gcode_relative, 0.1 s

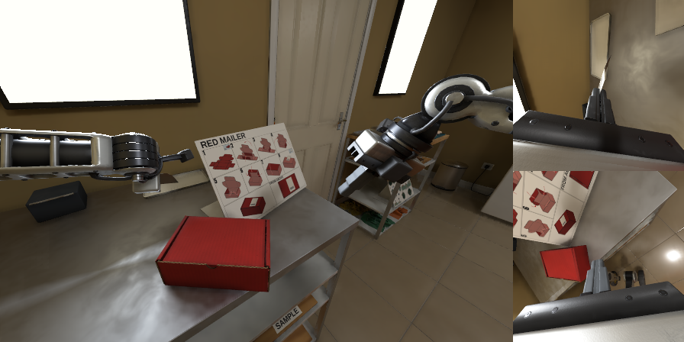R 448 -206 1060, 26 41 -88, 0 -91 -42, 0. L 565 273 1045, 75 39 -54, -55 -9 -83, 0. Base. Camera 134 -3 1258, 90 -2 -43, -3 -100 0

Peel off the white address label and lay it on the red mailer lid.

T2 G91 G1 X0.4 Y-0.6 Z-0.1 A0.0 B0.0 C0.0 S0.0
M100 (base) -16.7 0.1 0.7
